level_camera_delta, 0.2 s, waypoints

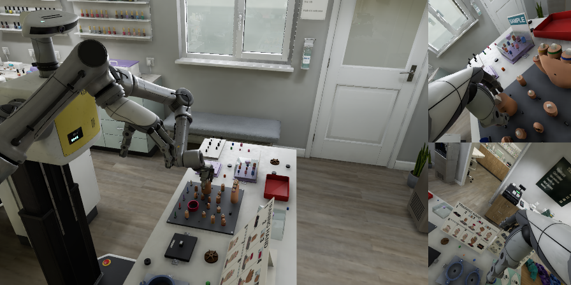R -155 378 609, 0 100 0, 97 0 -24, 104, tips 9 -10 133, 25 112 135, 7 113 135, -11 113 131. L -27 898 1182, 0 100 0, -36 0 -93, 51, tips 13 -17 134, 25 -85 136, 6 -84 135, -11 -44 72. Base. Camera 951, 1 49 87, 100 -1 0

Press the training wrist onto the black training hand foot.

R499500500 L500501500500500499491t501495500i500505500m500505500r500499500 B500499500
